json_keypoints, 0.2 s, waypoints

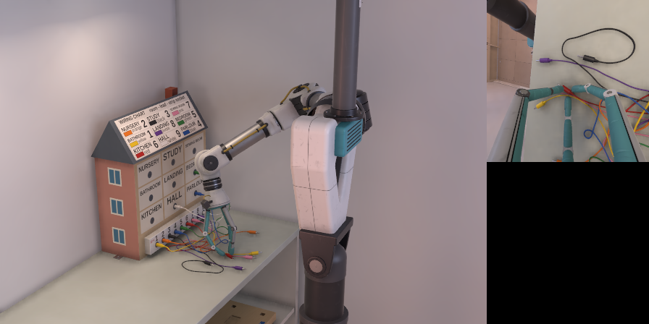R 435 -335 19, -31 14 -94, 86 -39 -34, 20, tips 0 -16 200, 14 8 200, -14 8 200. Base. Camera -472 1439 1011, 41 -85 -33, -90 -43 -1
{"arm": {"points": [471.7, -351.7, 131.9, 417.8, -326.7, 25.7, 451.8, -342.3, 12.2], "thumb": [0.0, -16.4, 199.9], "index": [14.3, 7.9, 199.6], "middle": [-13.9, 8.4, 199.5]}, "base": [0.0, 0.0, 0.000]}

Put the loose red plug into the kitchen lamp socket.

{"arm": {"points": [469.9, -350.7, 126.6, 416.3, -325.8, 20.3, 450.1, -341.3, 6.9], "thumb": [0.0, -16.8, 200.0], "index": [14.3, 8.6, 199.8], "middle": [-13.7, 8.3, 199.5]}, "base": [0.1, 0.0, 0.000]}
